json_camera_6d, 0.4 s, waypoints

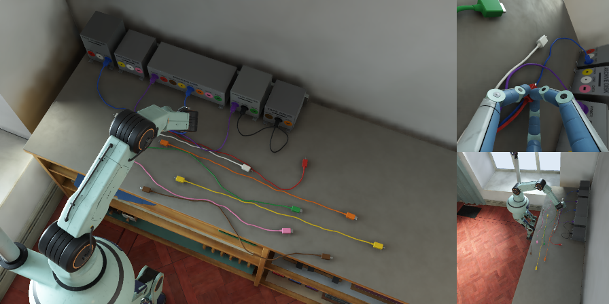R -301 -135 1910, -63 -10 77, 20 -98 4, 6, tips 0 -13 146, 3 1 140, -13 11 147. Base. Camera 2512, 0 -43 -90
{"arm": {"position": [-0.301, -0.135, 1.910], "rotation": [-0.750, -0.182, -0.636, 0.205, -0.978, 0.038], "gripper": 0.006, "thumb": [0.000, -0.013, 0.146], "index": [0.003, 0.001, 0.140], "middle": [-0.013, 0.011, 0.147]}, "base": [0.000, 0.000, 0.000]}

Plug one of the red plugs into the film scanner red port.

{"arm": {"position": [-0.306, -0.154, 1.875], "rotation": [-0.751, -0.182, -0.634, 0.204, -0.978, 0.039], "gripper": 0.000, "thumb": [0.000, -0.001, 0.140], "index": [-0.001, -0.001, 0.139], "middle": [0.002, -0.002, 0.137]}, "base": [0.000, 0.000, 0.000]}
